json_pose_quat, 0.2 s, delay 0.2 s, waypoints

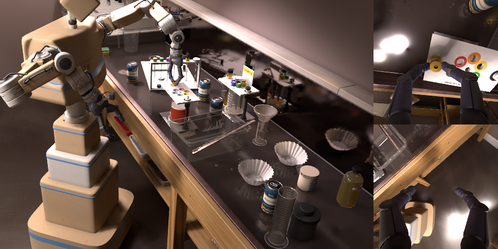R 414 -420 249, 54 17 -82, 3 -98 -18, 84, tips 0 -51 146, 0 50 146. L 466 187 196, 1 0 -100, 81 -58 1, 18, tips 0 18 145, 0 -17 146. Base. Camera 970 -1657 1059, -19 84 -50, 96 26 7
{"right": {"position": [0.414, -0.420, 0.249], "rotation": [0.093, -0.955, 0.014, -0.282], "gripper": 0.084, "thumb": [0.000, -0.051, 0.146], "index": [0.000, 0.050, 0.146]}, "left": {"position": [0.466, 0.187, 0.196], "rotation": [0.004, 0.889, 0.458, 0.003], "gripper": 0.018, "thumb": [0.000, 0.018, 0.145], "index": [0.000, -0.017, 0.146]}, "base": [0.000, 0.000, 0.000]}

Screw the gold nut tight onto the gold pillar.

{"right": {"position": [0.415, -0.420, 0.249], "rotation": [0.090, -0.955, 0.013, -0.283]}, "left": {"position": [0.466, 0.187, 0.197], "rotation": [0.001, 0.924, 0.382, 0.000], "gripper": 0.002, "thumb": [0.000, -0.012, 0.129], "index": [0.000, 0.025, 0.119]}}
